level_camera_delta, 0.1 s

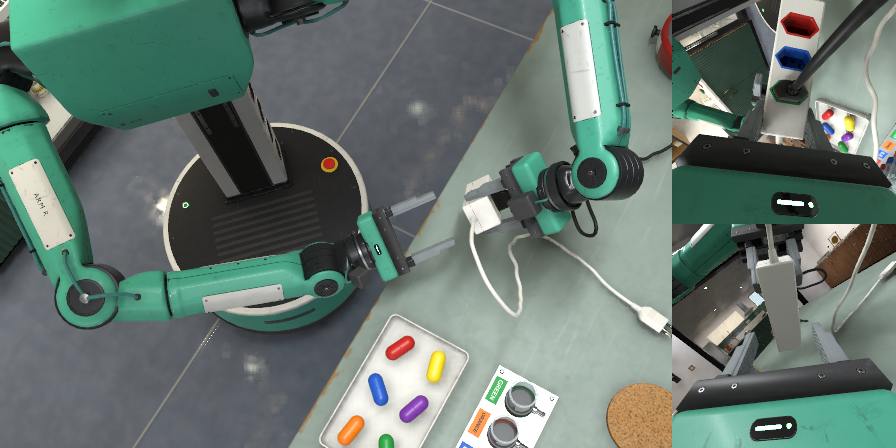R 2 1078 473, 94 -15 30, 33 56 -76, 72. L 70 1019 458, -75 66 9, 40 55 -73, 48. Camera 1208, -14 91 40, 99 15 0

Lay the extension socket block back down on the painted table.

R487502496500500500500 L517516517509496480490
